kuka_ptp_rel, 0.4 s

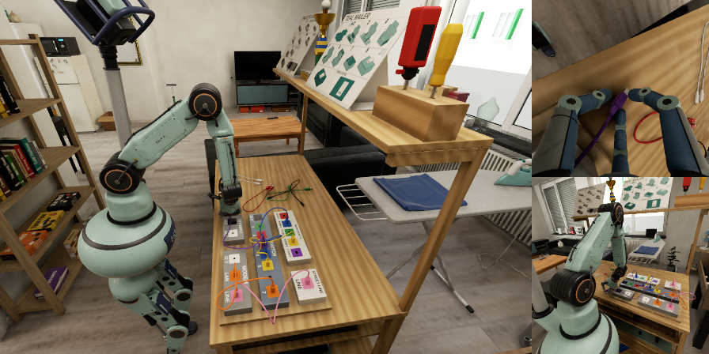R joints -1 43 130 80 35 -114, 332 152 842, -7 57 -82, 81 51 29, 29, tips 0 -23 147, 19 11 146, -20 12 147. Torso joints 316. Base. Camera 351 -819 1580, 14 85 -50, 99 -16 0

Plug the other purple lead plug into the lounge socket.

PTP_REL {A1 0.16, A2 -0.22, A3 0.04, A4 -0.65, A5 0.07, A6 0.30}
GRIP(24.5)
SET_thumb({thumb_x 0.0, thumb_y 6.0, thumb_z -1.1})
SET_index({index_x -4.3, index_y -2.4, index_z 0.4})
SET_middle({middle_x 5.0, middle_y -3.0, middle_z -0.5})
